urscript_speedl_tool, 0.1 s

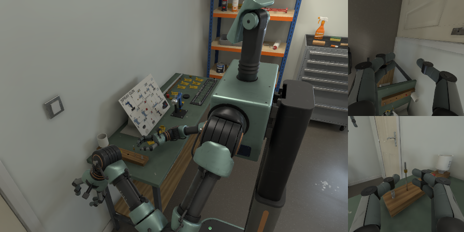R -218 887 994, -87 0 -50, -50 -4 87, 25, tips 0 -22 145, 12 21 146, -12 21 146. L -346 715 533, -51 86 4, -84 -50 21, 45, tips 0 32 145, 12 -31 146, -12 -31 146. Base. Camera 979, -2 57 82, 100 3 0

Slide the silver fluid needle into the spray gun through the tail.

speedl(in_tool([-0.004, -0.007, 0.097, 0.00, 0.00, 0.00]), a=5) # right
rq_move(203) # right
set_thumb([0.000, 0.000, 0.000]) # right
set_index([0.000, 0.000, 0.000]) # right
set_middle([0.000, 0.000, 0.000]) # right
speedl(in_tool([0.000, 0.000, 0.000, 0.00, 0.00, 0.00]), a=5) # left
rq_move(163) # left
set_thumb([0.000, 0.000, 0.000]) # left
set_index([0.000, 0.000, 0.000]) # left
set_middle([0.000, 0.000, 0.000]) # left
set_base([0.000, 0.000, 0.00])
